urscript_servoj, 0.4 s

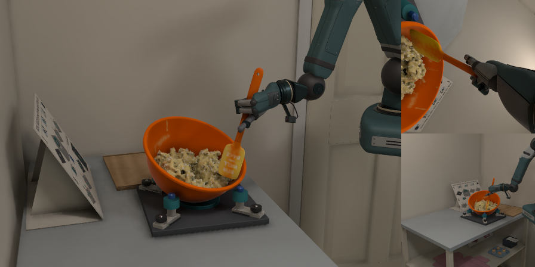R joints -43 19 141 -63 -82, 469 345 280, 98 11 -17, -10 99 4, 0, tips 65 96 80, 23 47 57, 5 45 53. Torso joints 712. Base. Camera 29 1611 606, 36 -89 -28, -93 -38 0
servoj([-0.7583, 0.3277, 2.4545, -1.1037, -1.4351])
rq_move(255)
set_thumb([0.065, 0.096, 0.080])
set_index([0.023, 0.047, 0.057])
set_middle([0.005, 0.045, 0.053])
set_torso([0.712])
set_base([0.000, 0.000, 0.0000])

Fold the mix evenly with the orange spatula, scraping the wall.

servoj([-0.7690, 0.4792, 2.1381, -0.8263, -1.4640])
set_thumb([0.064, 0.096, 0.080])
set_index([0.023, 0.048, 0.055])
set_middle([0.005, 0.047, 0.052])
set_base([0.000, 0.000, -0.0002])
